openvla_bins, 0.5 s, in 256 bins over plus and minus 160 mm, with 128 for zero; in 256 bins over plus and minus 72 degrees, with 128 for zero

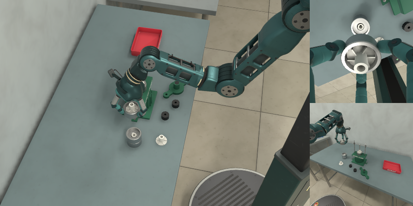R -82 18 1428, 1 61 79, 96 -24 18, 54, tips 0 -36 152, 30 18 152, -30 17 152. Base. Camera 1363, 0 -61 -79

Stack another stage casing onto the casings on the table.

128 181 194 128 139 143 67 128 128 128 128 128 128 128 128 128 128 128 128
